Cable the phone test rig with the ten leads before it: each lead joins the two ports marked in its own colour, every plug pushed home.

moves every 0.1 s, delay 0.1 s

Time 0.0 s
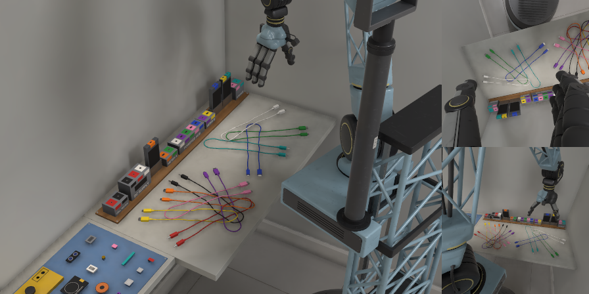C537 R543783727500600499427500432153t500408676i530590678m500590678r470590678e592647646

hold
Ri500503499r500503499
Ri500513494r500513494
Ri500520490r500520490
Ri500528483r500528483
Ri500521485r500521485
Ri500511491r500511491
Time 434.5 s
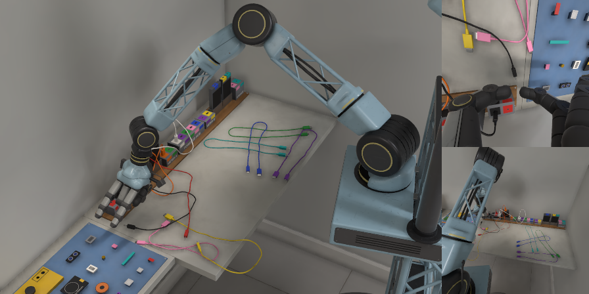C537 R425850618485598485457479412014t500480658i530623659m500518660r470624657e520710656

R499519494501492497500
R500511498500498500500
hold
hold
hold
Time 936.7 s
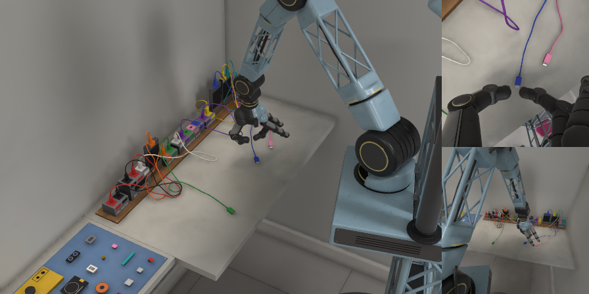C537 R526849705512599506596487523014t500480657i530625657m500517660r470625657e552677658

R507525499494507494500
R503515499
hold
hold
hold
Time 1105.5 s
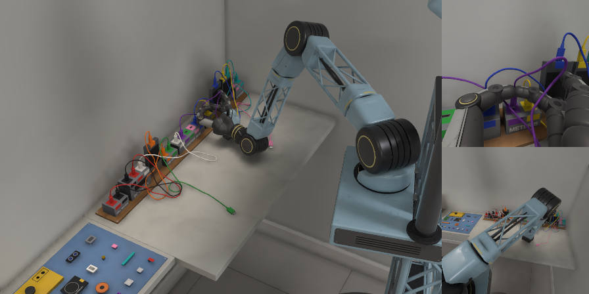C537 R479847758430493571571500570000t500489660i530595676m500507662r470595676e568742707

R502504498500498495500
R501504498501498495500
R502504498501498496500
R502504499500498497500
R501504499
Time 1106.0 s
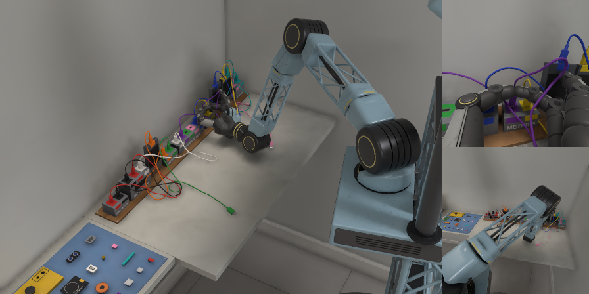C537 R479847758427496569569495573000t500489660i530595676m500507662r470596676e567740706

hold
hold
hold
hold
hold
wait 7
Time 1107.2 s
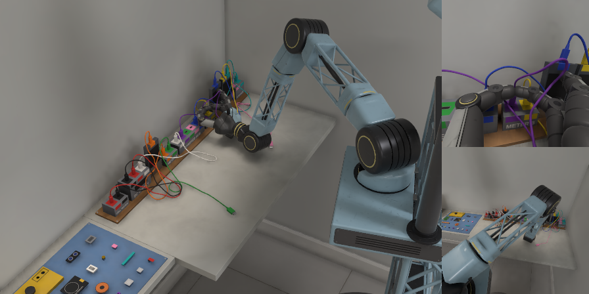C537 R479848758427497568568495573000t500489660i530595676m500507662r470596675e567740706

hold
hold
hold
hold
hold
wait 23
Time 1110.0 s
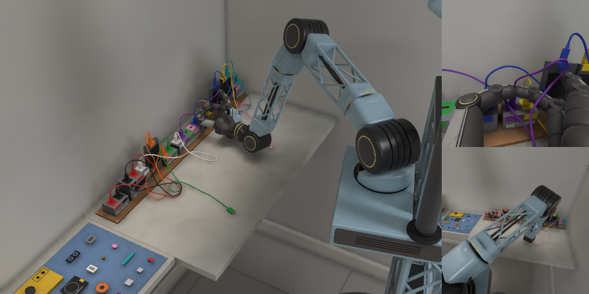C537 R479848758427497568568495573000t500489660i530595676m500507662r470596675e567740706

hold
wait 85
R501502498
R500503498500500499500
R500505498
R500506498500499498500
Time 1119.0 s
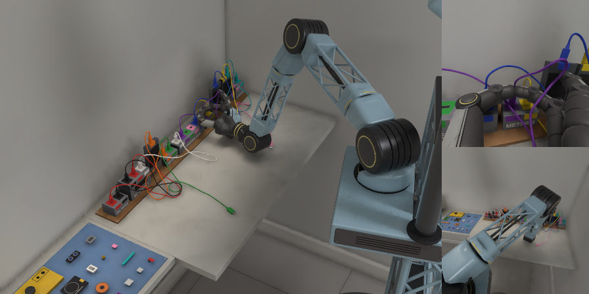C537 R479848758427496568568494573000t500489660i530595676m500507662r470596675e567740706

R501507498
R501508498
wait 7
R500509497
hold
R500509496
hold
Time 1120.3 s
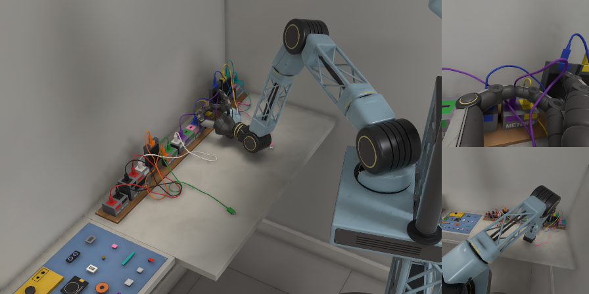C537 R479848758427496568568493573000t500489660i530595676m500507662r470596675e567740706

R500509496
R500510496
Rt500523481m500464469
R500510496499500498500
hold
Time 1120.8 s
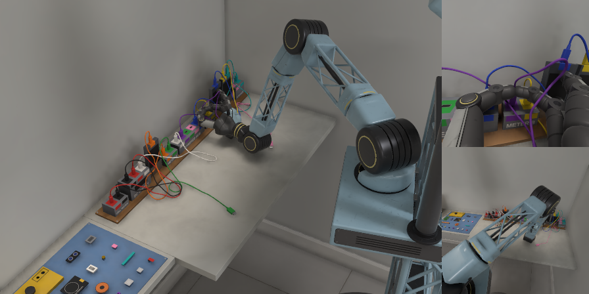C537 R479848758427496568568493573000t500489660i530595676m500507662r470596675e567740706

hold
hold
R501511496
R501513496
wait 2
R500510497
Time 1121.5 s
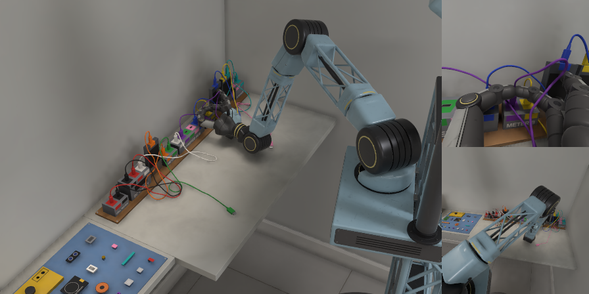C537 R479848758427496568568493573000t500489660i530595676m500507663r470596675e567740706

R500507497
R500504497
R500502498
R500500498
R500499498
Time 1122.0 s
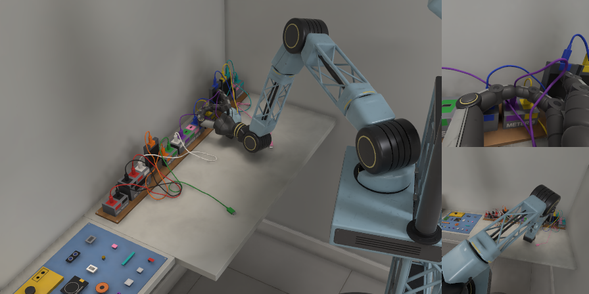C537 R479848758427497568568493573000t500489660i530595676m500507663r470596675e567739706

hold
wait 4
R500499499t500521483i500502499m500468472r500501500
R500500500t500510491i500513493m500483485r500510495
Rt500497496i500526484m500502495r500522487
Rt500492498i500521487m500510498r500521487
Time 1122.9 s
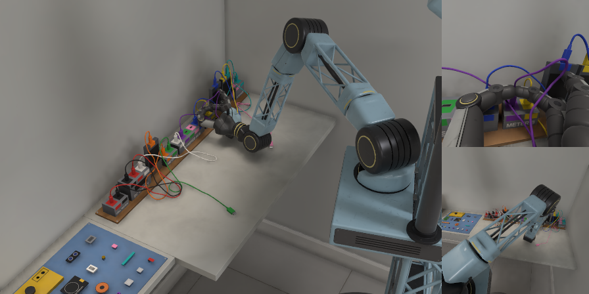C537 R479848758426498568568493573000t500489659i530608669m500507661r470606671e567739706

R501500499t500491499i500515490m500511499r500518487
R501499498t500490500i500508493m500511501r500510492
R501499498m500504500
R501499498t500494500i500503497m500500501
R502499498t500492500m500501500
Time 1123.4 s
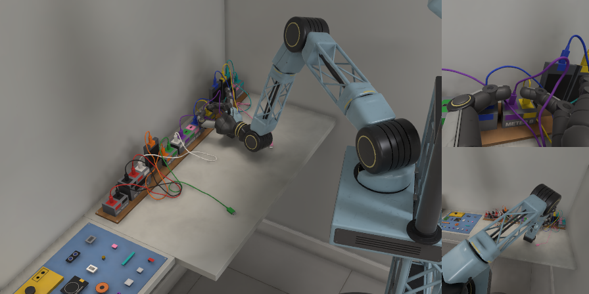C537 R480848758426498568568493573017t500479657i530624657m500518660r470625657e567738706

R503498497t500498501
R504499495t500497501m500505500
R504499494t500501501m500502500
R504499494t500498500m500505500
R504499495t500500501m500501500
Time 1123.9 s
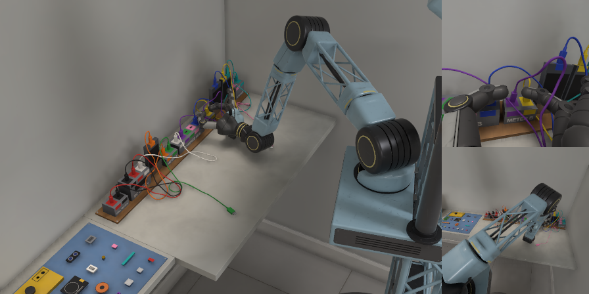C537 R482847755427498568568493573024t500475658i530624657m500522660r470625657e568737706

R504499496t500496500m500504500
Rt500499500m500501500
R501500499t500496500m500504500
Rt500493500m500507500
Rt500490500m500510500
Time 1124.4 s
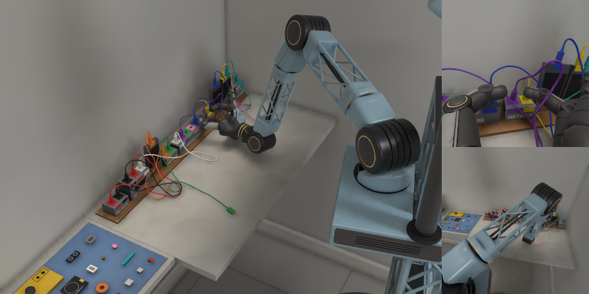C537 R483847754427498568568493573033t500471658i530624657m500527660r470625657e568736706

Rt500489506m500511506
Rm500509507
Rt500495505
hold
hold
hold
